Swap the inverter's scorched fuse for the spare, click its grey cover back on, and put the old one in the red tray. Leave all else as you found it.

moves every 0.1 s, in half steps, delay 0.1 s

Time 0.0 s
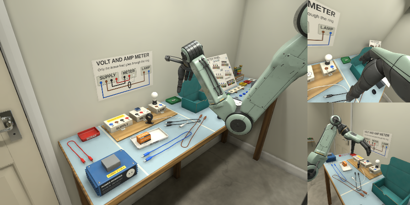C525 R535581478487597523530482594115t519487648i527625649m505626650r484626645e586598408

hold
Rm500498500
Ri497500500m500477498r500488501
Ri495500500m501448482r500451492
Ri493500499m502437455r502430465
Rm502455450r503442438
Rm502481466r503474446
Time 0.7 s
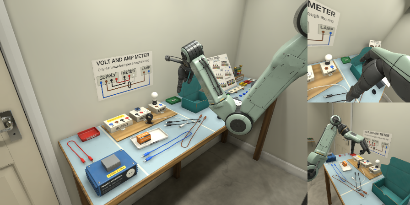C525 R535581478487597523530482594083t519487647i520622650m507557608r486553609e586598408

Rm501496487
Rm500499493r500500492
Ri500501500m500500494
R490504487502496504500t500503501i500497500
R476510467503488508500t500507501i500493500
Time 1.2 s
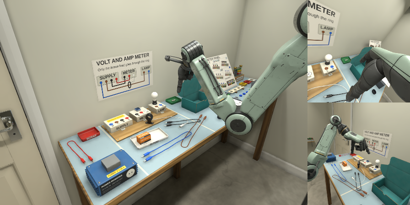C525 R534582477486596523529482594080t520488648i520620650m508553590r486548580e587598407

R461516444505482511500t500510501i500491500
R449520428508476515500t500511500i500491500
R442524420508472517500t500510500i500490500
R442524420508474515500t500510500i500490498
R442524422506474515500t500510500i500490492
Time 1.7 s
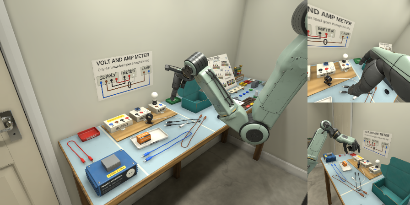C525 R520587458469592525511477597055t520504649i520603650m508553589r486548580e598602396

R440526423506472513500t500510495i500495494
R438526421503472512500t500510488i500496492
R438524421503474512500t501509496i500494499r500500499
R438524421503474510500t501519503i503479491m500500497r500500497
R438524421503474506500t500498501i500500497m500500501r500501500
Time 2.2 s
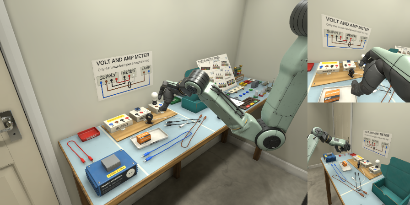C525 R502594436454586520489472595029t520522644i521588640m508553589r486548579e606604390

R438524423500476504500t500500495i500503501m500500501
R438524423500476502500t500511492i500495500m500500498r500501498
R436522423500476496500t499495497i500504500m500500501r500499500
R434522423499476490500t500495499i500503500m500500501r500499501
R432522422498478484500t501502492i502494492
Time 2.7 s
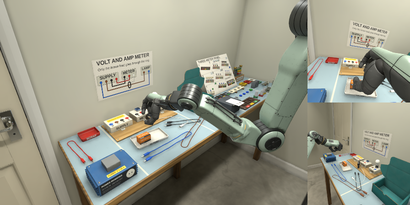C525 R485600413453588510467472590031t520521640i521590639m508552590r487548579e600603388

R432520422500478480500t502509489i502492492
R435518427499480474500t502504491i501498494
R439516433498482470500t501495496i499507498
R442516437496484468500t499491503i498510503
R446516440498486466500t498491507i498509507
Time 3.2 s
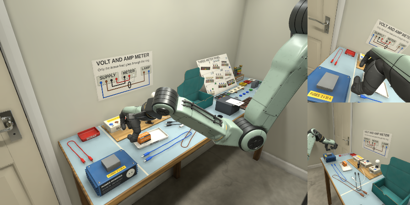C525 R468606393476597502446485583028t522524630i522589631m508553590r486548580e577596382

R449520442498486468500
R453528445498488470500t497497504
R465534462497492478500t498499502
R481534478499494488500
R493524493t502500500
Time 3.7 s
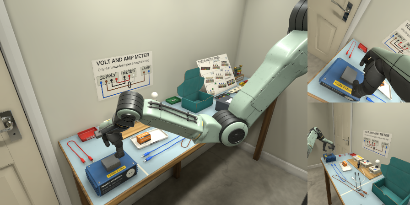C525 R458615381500600500437500577037t519518637i520594638m508553590r486548580e560586377

hold
Rt501500500
hold
hold
R496518497
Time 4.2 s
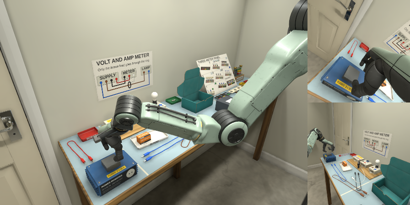C525 R458616380499600500437500577037t520518637i520594638m508553590r486548580e561586377

R493534493
R495536495
R498534498
R500532500
R500526502
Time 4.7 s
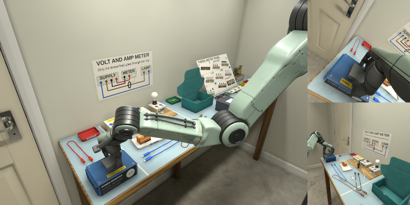C525 R457625379500600500437500577037t520518637i520594638m508553590r486548580e562586377

R500514502
hold
hold
R500500500t501503494i501496494
R500498502t502505492i502495493
Ri501496494
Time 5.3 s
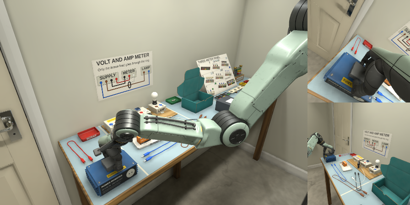C525 R457627380500600500437500577032t521521632i522590632m508553590r486548580e562587377

Rt500499501i501496498
R500496500t499503502i500497500m500500499
Rt500511499i501490498m500500497r500501497
Rt501519496i502484495m500500496r500500496
Rt502520495i503483494m500500496
Rt502520492i503482492m500500496r500500497
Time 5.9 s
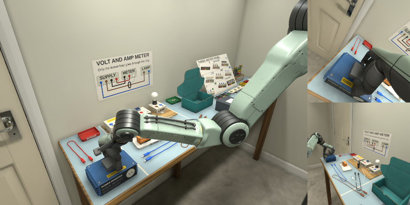C525 R457626380500600500437500577028t521523632i522588631m508553586r486548577e562587377

Rt502520491m500500496r500500497
Rm500500496r500500497
Ri503482493m500500496r500501497
Rm500500496r500501497
hold
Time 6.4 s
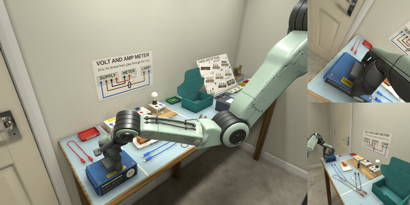C525 R457627380499600501437499577028t522523630i522587630m508553580r486549572e562587377

Rm500501497r500501497
hold
R500494500
R500492500r500502498
hold
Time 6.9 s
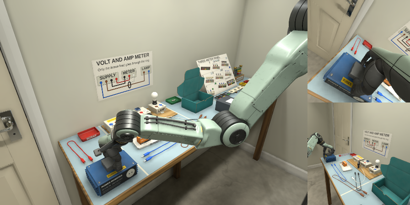C525 R456626380499600500436499577029t522523630i522588630m508554576r486551568e562587377

R502500500
hold
hold
R502494500
R502486500
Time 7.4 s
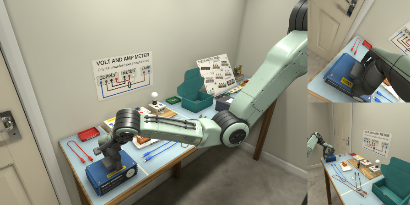C525 R457626379500600500437500577029t522523630i522588630m508554576r486552567e562587377

R500482500
R500482500
R500478500
R500478500
R500486500
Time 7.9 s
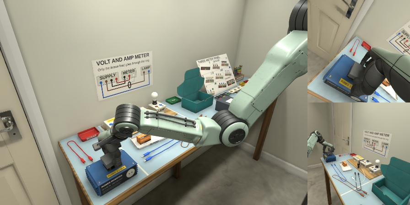C525 R457620379499600500437499577029t522523629i522588630m508554576r486552567e561586377

R500494500500500498500
hold
hold
hold
hold
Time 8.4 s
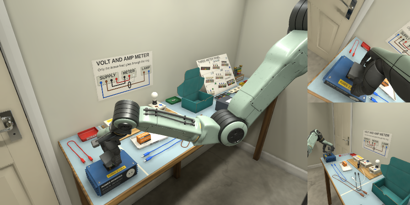C525 R457619379500600500437500577029t522523629i522588630m508554576r486552567e560585376

R500502502
R500504502
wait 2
R500500500
hold
R507500505t501516495i502485495
R520500516t501514496i502487496
